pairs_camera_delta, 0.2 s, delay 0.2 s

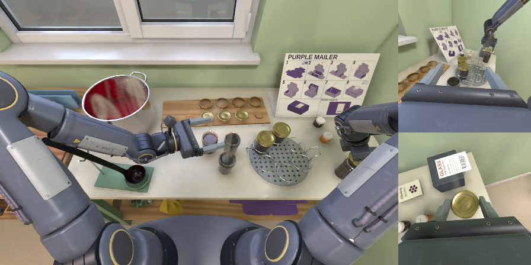R 584 91 693, 59 58 57, -22 79 -57, 66. L 46 -1 616, 92 -21 33, 36 76 -54, 97. Base. Head 0 54. Camera 756, 0 -58 -81

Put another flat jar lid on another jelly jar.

R: position x=+12 y=+14 z=+16 rotation rx=+0.1 ry=+0.0 rz=-0.2 grip=-3 | L: position x=+0 y=+0 z=+0 | base forward=+0 left=+0 turn_left=+0.0 | head pan=+0.1 tilt=-0.1
